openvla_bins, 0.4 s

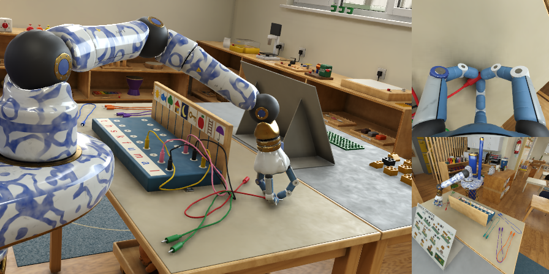R 185 165 1220, 18 93 33, 61 16 -78, 9, tips 0 -13 131, 9 4 129, -12 8 132. Base. Camera 1244, 12 -95 -30

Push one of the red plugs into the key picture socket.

133 140 91 118 207 142 14 128 126 129 130 129 130 125 129 130 128 128 128
